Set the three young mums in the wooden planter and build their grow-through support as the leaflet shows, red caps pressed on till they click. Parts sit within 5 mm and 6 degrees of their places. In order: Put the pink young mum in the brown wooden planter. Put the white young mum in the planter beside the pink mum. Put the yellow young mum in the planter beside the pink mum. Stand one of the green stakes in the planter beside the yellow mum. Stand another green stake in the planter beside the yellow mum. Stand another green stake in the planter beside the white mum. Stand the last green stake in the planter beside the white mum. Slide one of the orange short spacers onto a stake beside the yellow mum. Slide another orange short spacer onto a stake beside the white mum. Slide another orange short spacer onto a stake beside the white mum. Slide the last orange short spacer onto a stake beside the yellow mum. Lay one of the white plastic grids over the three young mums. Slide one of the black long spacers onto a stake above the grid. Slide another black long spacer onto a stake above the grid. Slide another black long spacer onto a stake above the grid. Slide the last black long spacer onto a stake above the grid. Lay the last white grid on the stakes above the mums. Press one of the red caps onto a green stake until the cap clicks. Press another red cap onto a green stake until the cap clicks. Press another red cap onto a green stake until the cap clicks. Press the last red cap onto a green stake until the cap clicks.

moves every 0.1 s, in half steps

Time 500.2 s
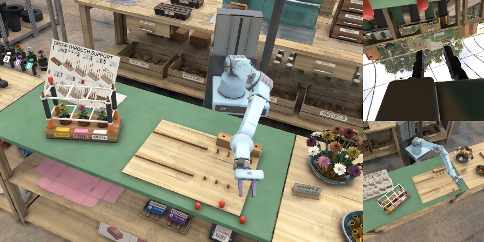C539 R570742444495544410600500495037e599695563

R500540500e500540500
R500538500e500538500
R500530500e500534502
R500518500e500526502
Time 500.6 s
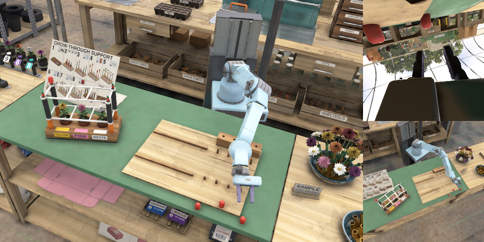C539 R570750444495544410600500495037e599704563

R500506500
hold
hold
hold
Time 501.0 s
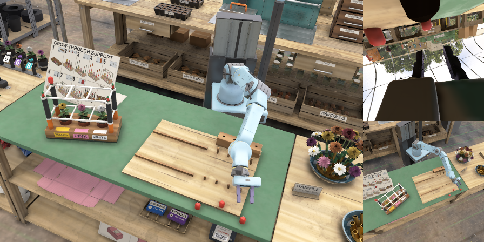C539 R570751444495544410600500495037e599705564

hold
R499510494
R499520485502502500500
R498534475504502501500
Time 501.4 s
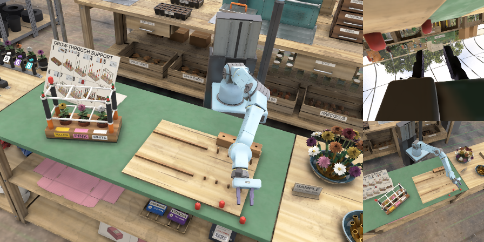C539 R570753442495544411600500494037e598708563

R497540467504502501500
R496540464
R499530467
R499518475500502500500
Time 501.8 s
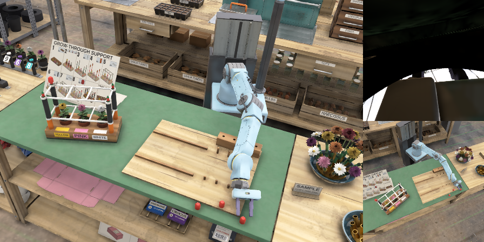C539 R570761435494546411600501493037e593724559

R504512484
R506504493
R500502498
hold
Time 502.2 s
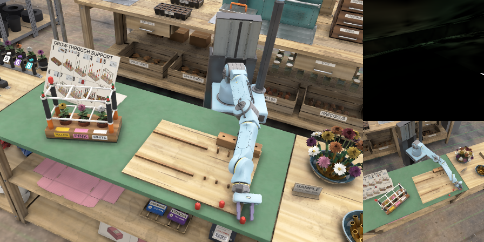C539 R570763433493546411600501493037e590730558

R500500500500500500463
hold
hold
hold
